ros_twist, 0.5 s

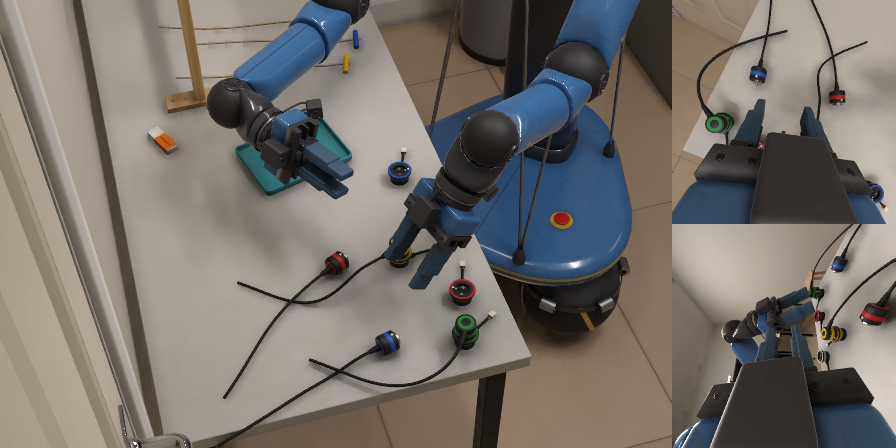R 714 -8 147, 23 97 -8, 28 -14 -95, 22. L 762 129 84, 50 -28 -82, -48 -88 0, 52. Camera 1650 583 1311, -56 -36 -75, -50 87 -4

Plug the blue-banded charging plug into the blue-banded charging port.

right_twist: {linear: {x: 0.033, y: 0.012, z: 0.001}, angular: {x: -0.09, y: -0.31, z: -0.21}}
right_gripper: {position: 0.022}
left_twist: {linear: {x: 0.125, y: 0.044, z: -0.043}, angular: {x: -0.01, y: -0.01, z: -0.05}}
left_gripper: {position: 0.052}
